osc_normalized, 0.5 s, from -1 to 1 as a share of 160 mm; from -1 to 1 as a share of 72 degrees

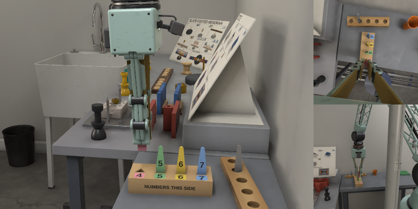R 541 313 122, 4 1 -100, 2 -100 -1, 14. Camera 664 -353 375, -13 95 -28, 99 14 1

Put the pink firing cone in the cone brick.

[-0.019, 0.006, -0.178, 0.000, 0.000, 0.021, 1.00]
